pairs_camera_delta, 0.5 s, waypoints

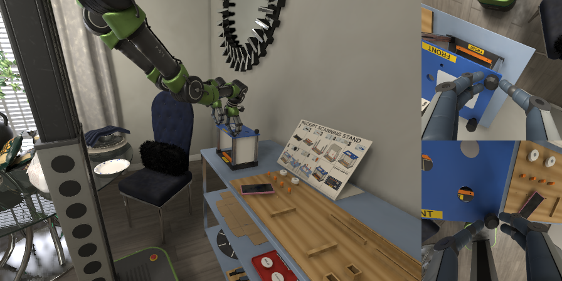R 128 -48 1137, 13 97 19, 56 8 -82, 26, tips 0 -22 145, 12 20 146, -12 22 147. L 48 -128 1360, 13 97 19, -56 -9 82, 26, tips 0 22 144, 12 -21 147, -12 -20 147. Base. Camera 582, -2 -94 -34

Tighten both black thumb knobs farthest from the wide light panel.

R: position x=+0 y=+2 z=+0 rotation rx=-1.0 ry=-57.6 rz=-20.3 grip=+6 thumb thumb_x=+0 thumb_y=-4 thumb_z=+0 index index_x=+0 index_y=+4 index_z=+0 middle middle_x=+0 middle_y=+2 middle_z=+0 | L: position x=+0 y=+3 z=+0 rotation rx=-0.8 ry=-41.1 rz=-15.0 grip=+7 thumb thumb_x=+0 thumb_y=+3 thumb_z=+0 index index_x=+0 index_y=-3 index_z=+0 middle middle_x=+0 middle_y=-4 middle_z=+0 | base forward=+0 left=+0 turn_left=+0.0
